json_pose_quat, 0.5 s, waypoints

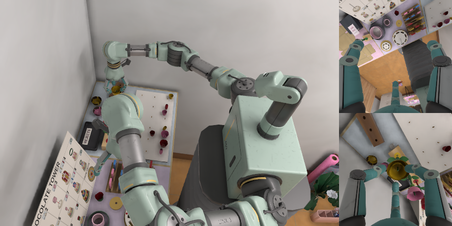R 572 -472 208, 0 0 -100, -36 93 0, 48, tips 0 -32 147, 28 16 146, -28 16 146. L 446 99 519, 0 0 -100, 0 -100 0, 142, tips 0 82 147, 71 -41 147, -71 -41 147. Base. Camera 381 515 1291, -6 -62 -78, -99 -4 11
{"right": {"position": [0.572, -0.472, 0.208], "rotation": [0.001, -0.185, 0.983, -0.001], "gripper": 0.048, "thumb": [0.000, -0.032, 0.147], "index": [0.028, 0.016, 0.146], "middle": [-0.028, 0.016, 0.146]}, "left": {"position": [0.446, 0.099, 0.519], "rotation": [0.000, -1.000, -0.001, 0.001], "gripper": 0.142, "thumb": [0.000, 0.082, 0.147], "index": [0.071, -0.041, 0.147], "middle": [-0.071, -0.041, 0.147]}, "base": [0.000, 0.000, 0.000]}

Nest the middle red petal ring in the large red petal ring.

{"right": {"position": [0.572, -0.472, 0.218], "rotation": [0.000, -0.181, 0.983, 0.000], "gripper": 0.049}}
